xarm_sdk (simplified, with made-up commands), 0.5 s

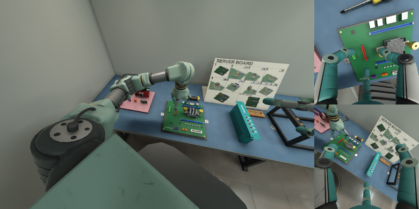R 456 -132 372, 59 54 -60, 60 -79 -11, 142, tips 0 -82 147, 71 41 147, -71 41 147. L 513 209 94, 13 -1 -99, 67 -73 9, 64, tips 0 41 147, 34 -20 147, -34 -20 147. Base. Head 38 48. Camera 89 47 575, 52 41 -75, 61 -79 0
right.set_servo_cartesian([456.1, -131.7, 372.0, -169.6, -52.5, 29.0])
right.set_gripper_position(850)
right.move_thumb(0.0, -81.8, 146.7)
right.move_index(70.7, 40.8, 146.7)
right.move_middle(-70.7, 40.8, 146.7)
left.set_servo_cartesian([513.1, 209.4, 93.7, 174.6, -5.4, 43.1])
left.set_gripper_position(385)
left.move_thumb(0.0, 41.3, 147.0)
left.move_index(34.4, -19.7, 147.1)
left.move_middle(-34.2, -20.0, 147.1)
base.move(0.0, 0.0, 0.0)
head.move(37.8, 48.2)

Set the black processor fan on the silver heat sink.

right.set_servo_cartesian([455.7, -130.5, 372.4, -169.7, -52.5, 29.1])
left.set_servo_cartesian([479.5, 302.7, 97.7, 154.2, -4.9, 91.2])
left.set_gripper_position(418)
left.move_thumb(0.0, 43.4, 146.9)
left.move_index(37.2, -21.5, 146.9)
left.move_middle(-36.7, -21.7, 146.9)
